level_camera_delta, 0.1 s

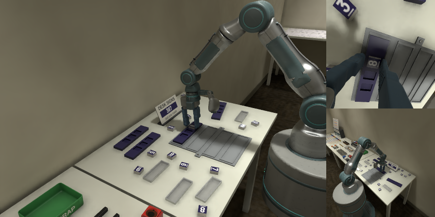R 155 643 1126, 13 99 -9, 83 -16 -54, 40. Base. Camera 678, 0 44 90, 100 1 0

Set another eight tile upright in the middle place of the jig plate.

R501476513500506500500 B500500500
